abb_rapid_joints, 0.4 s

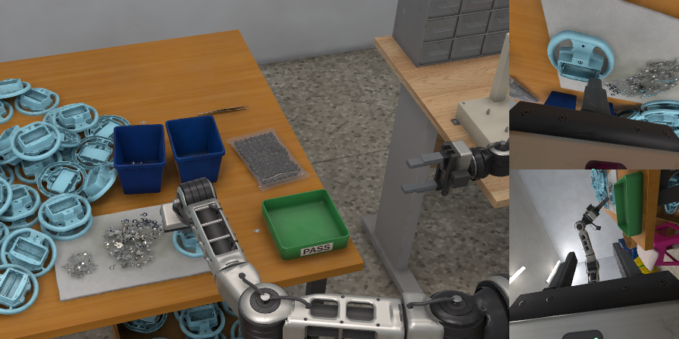R joints 74 31 -85 85 -8 36 -7, 490 73 134, 0 100 0, 0 0 -100, 60. L joints 81 72 -77 68 89 -63 -5, 550 539 51, 50 -1 -87, 1 100 0, 0. Torso joints 218. Camera -650 806 1304, 71 -24 -66, -30 -95 3
T_ROB_R: MoveAbsJ [74.0,30.6,-84.9,85.2,-7.5,35.7,-7.5], vmax, fine, tool0;
T_ROB_R: g_MoveTo 60.3;
T_ROB_L: MoveAbsJ [81.0,71.8,-77.2,67.9,88.6,-63.0,-5.5], vmax, fine, tool0;
T_ROB_L: g_MoveTo 0.0;
Set_torso [218.0];

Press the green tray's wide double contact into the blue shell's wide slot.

T_ROB_R: MoveAbsJ [74.0,30.6,-84.9,85.1,-7.5,35.7,-7.5], vmax, fine, tool0;
T_ROB_L: MoveAbsJ [80.7,71.2,-77.2,67.1,88.6,-62.6,-5.7], vmax, fine, tool0;
